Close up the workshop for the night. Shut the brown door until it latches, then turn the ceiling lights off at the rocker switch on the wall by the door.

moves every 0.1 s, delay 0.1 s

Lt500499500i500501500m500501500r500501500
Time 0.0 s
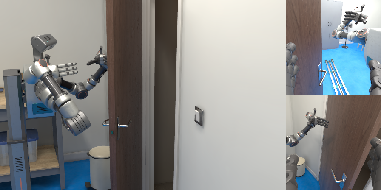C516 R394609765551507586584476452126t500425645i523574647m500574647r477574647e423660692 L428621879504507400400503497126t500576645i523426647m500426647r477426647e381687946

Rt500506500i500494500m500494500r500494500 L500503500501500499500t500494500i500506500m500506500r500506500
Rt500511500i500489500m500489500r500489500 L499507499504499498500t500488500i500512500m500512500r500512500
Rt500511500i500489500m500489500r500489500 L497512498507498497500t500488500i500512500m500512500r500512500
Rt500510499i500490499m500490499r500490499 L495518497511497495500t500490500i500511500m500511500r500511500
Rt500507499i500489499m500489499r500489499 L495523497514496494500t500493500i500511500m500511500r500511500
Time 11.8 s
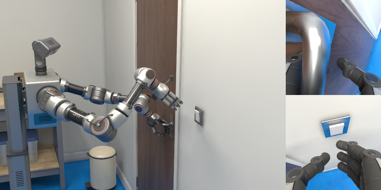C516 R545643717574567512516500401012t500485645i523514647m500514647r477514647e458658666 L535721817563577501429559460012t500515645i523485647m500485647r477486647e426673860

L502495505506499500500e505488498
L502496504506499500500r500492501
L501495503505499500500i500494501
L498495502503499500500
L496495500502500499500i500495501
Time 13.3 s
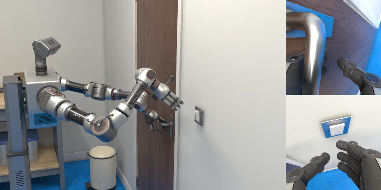C516 R546643717574567512516500401012t500485645i523514647m500514647r477514647e458658666 L531716819561579508426560468017t500517645i523484646m500482647r477481647e428667862

R515521499e500511504 L496485500t500514500m500484499r500486499
R521526500e501513507 L497484501m500491500r500490500
R525528501 L497486501m500497500r500495500
R525524502 L495485501r500499500
R522516503 L492483500i500499500r500501500
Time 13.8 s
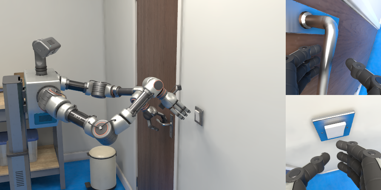C516 R557656717573567512516500401012t500485645i523514647m500514647r477514647e458663669 L529708819562578509428561467046t500532645i523470646m500468646r477468647e428665865

R518507505 L488480499
R513502504 L484476499
R510500504 L479472497
R509500503 L471470494e497492515
R510499503 L465471492e497493514
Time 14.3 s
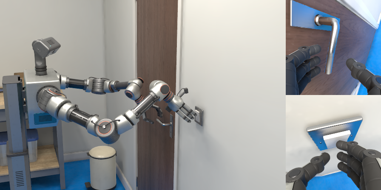C516 R564659719573567511515500401012t500485645i523514646m500514647r477514647e462664675 L517693817562578509428561467047t500533645i523469646m500469646r477469647e426659874

L464476492e497492513
R505502503500499500500 L463480491e498492509
R499502501 L462483490e498495507
R491502498t500495500i500506502m500505500r500505500 L466486490
R478500493t500489500i500512501m500510500r500510500 L475491493
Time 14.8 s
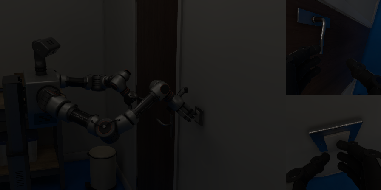C516 R563659719574567512516500401013t500484645i523515647m500515647r477515647e461664673 L496682812562578509428561467047t500533645i523469646m500469646r477469647e425656880

R465494488t500484500i500515500m500515500r500515500 L483494495
R458489487t500486500i500513499m500513500r500513500e480499472 L490496496
R458487488m500509500r500509500e480498474
R463487490e482495477
R470488493i500501500e486494482
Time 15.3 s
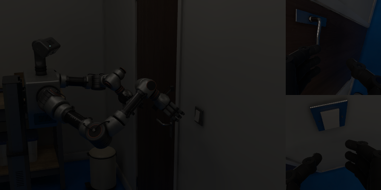C516 R543654713574566512516500401044t500468645i523531646m500530647r477530647e451663659 L491680810562578509428561467047t500533645i523469646m500469646r477469647e425655880

R478491495
R486493497
R494497498
hold
hold
